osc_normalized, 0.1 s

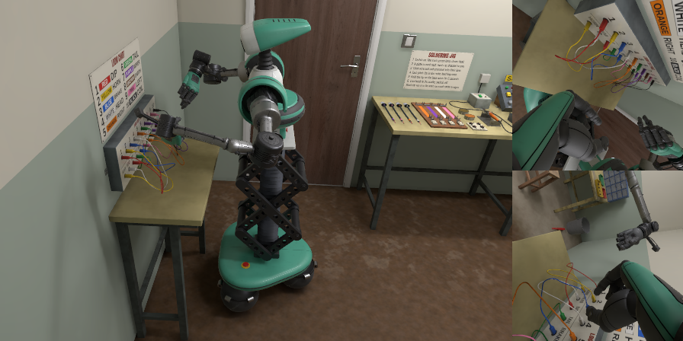R 369 92 1139, 55 18 -81, -29 96 1, 10, tips 16 29 124, 15 66 125, 6 44 73, -10 41 66, -21 39 60. L 343 337 1163, -20 -98 3, -37 10 92, 10, tips 15 -29 124, 15 -65 126, 6 -43 74, -10 -40 66, -22 -39 59. Base. Camera 35 1625 1768, 1 -85 -52, -100 -3 4

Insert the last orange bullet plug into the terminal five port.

[-0.004, -0.001, -0.003, 0.000, 0.000, 0.000, 0.78, 0.000, 0.000, 0.000, 0.000, 0.000, 0.000, 0.000, 0.000, 0.000, 0.000, 0.000, 0.000, 0.000, 0.000, 0.000, 0.000, 0.000, 0.000, 0.000, 0.000, 0.000, 0.78, 0.000, 0.000, 0.000, 0.000, 0.000, 0.000, 0.000, 0.000, 0.000, 0.000, 0.000, 0.000, 0.000, 0.000, 0.000, 0.000, 0.000, 0.000]
